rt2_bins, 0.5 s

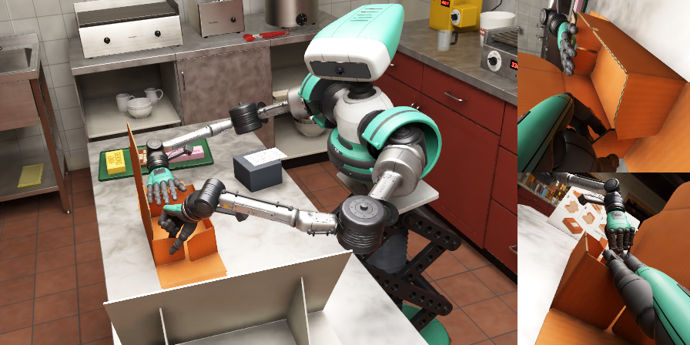R 593 -106 13, -6 56 -82, 14 82 55, 30, tips 55 104 75, 27 143 97, 4 154 102, -18 145 97, -40 123 85. L 639 130 57, 53 -1 -85, 2 100 0, 11, tips 15 -29 125, 15 -64 126, 6 -44 74, -10 -40 61, -22 -39 56. Base. Camera 750 1283 842, -25 -85 -47, -95 32 -6

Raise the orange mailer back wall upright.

0 128 128 128 128 128 128 168 127 128 128 128 128 128 128 128 128 128 128 128 128 127 129 117 147 154 116 162 168 227 128 128 128 128 128 128 128 129 127 128 127 129 129 128 129 128 128 128
